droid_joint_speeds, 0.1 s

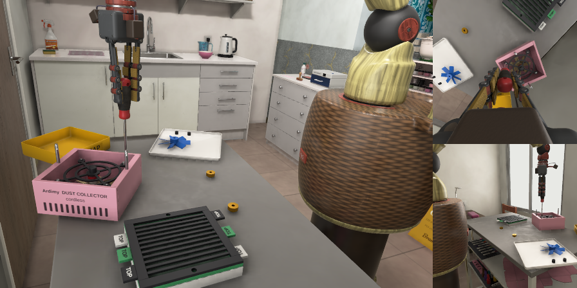R joints -10 29 25 71 0 55 -140, 702 126 259, 0 0 -100, 49 87 0, 29. Torso joints 366. Camera 510 848 434, -4 -93 -37, -100 2 7

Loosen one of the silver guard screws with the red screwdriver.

[-0.04, -0.12, 0.04, 0.12, -0.01, -0.04, 2.05, 0.84, 0.000]
